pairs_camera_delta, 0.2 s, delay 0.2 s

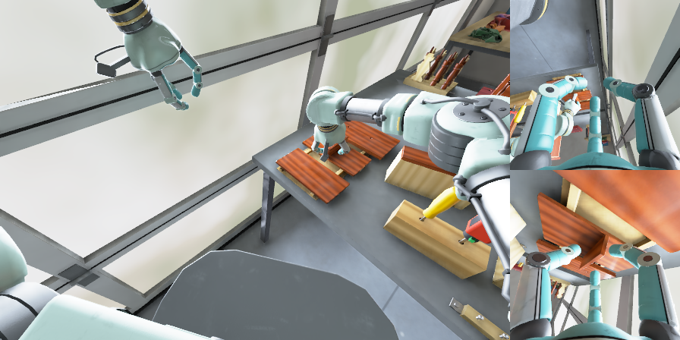R 269 -82 715, 41 33 85, -64 -56 52, 49, tips 0 -33 147, 28 16 147, -28 16 147. L -155 -163 455, 21 47 86, -86 -33 38, 30, tips 0 23 147, 20 -11 146, -20 -11 146. Base. Head 13 47. Camera 1323, 0 -68 -73

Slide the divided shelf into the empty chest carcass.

R: position x=+11 y=+8 z=+23 rotation rx=+0.1 ry=+0.0 rz=+0.0 grip=+1 thumb thumb_x=+0 thumb_y=+0 thumb_z=+0 index index_x=+1 index_y=+0 index_z=+1 middle middle_x=-1 middle_y=+0 middle_z=+1 | L: position x=+0 y=+0 z=+0 grip=+1 thumb thumb_x=+0 thumb_y=+0 thumb_z=+0 index index_x=+0 index_y=+0 index_z=+0 middle middle_x=+0 middle_y=+0 middle_z=+0 | base forward=+0 left=+0 turn_left=+0.0
